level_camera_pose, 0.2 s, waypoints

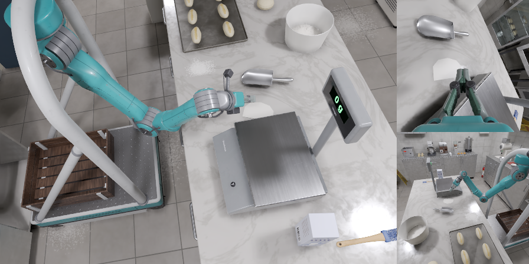R 105 892 604, 67 61 42, 74 -59 -32, 0. Camera 1930, -9 88 47, 99 10 0
R526723401567561542574441468000

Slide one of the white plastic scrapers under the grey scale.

R525726403574559533565449444000
